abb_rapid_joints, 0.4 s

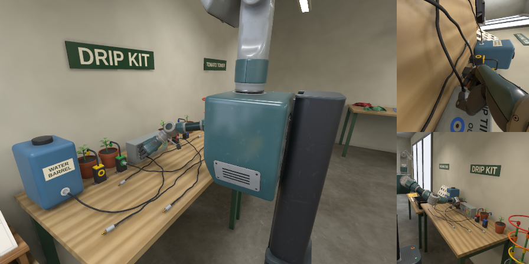R joints 54 50 -66 73 113 -39 -114, 668 -217 41, 67 4 -74, -8 100 -1, 7, tips 17 31 107, 18 63 108, 7 43 74, -10 40 66, -22 39 60. Torso joints 743. Base. Camera -75 457 513, 48 -82 -31, -86 -51 2
MoveAbsJ [54.3,50.3,-66.0,73.2,112.9,-38.9,-113.6], vmax, fine, tool0;
g_MoveTo 7.3;
Set_thumb [17.4,30.9,106.6];
Set_index [17.9,63.2,107.8];
Set_middle [6.7,43.3,74.4];
Set_ring [-10.1,40.2,66.0];
Set_little [-21.6,39.2,59.7];
Set_torso [742.6];
Set_base [0.0,0.0,0.0];

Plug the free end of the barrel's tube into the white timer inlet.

MoveAbsJ [55.7,51.0,-68.2,73.7,114.5,-38.1,-113.9], vmax, fine, tool0;
g_MoveTo 0.3;
Set_thumb [21.0,59.4,89.0];
Set_index [23.7,37.3,90.8];
Set_middle [6.7,43.3,71.9];
Set_ring [-10.1,40.2,63.6];
Set_little [-20.6,39.2,57.2];
Set_torso [741.6];
Set_base [0.1,-0.1,0.0];
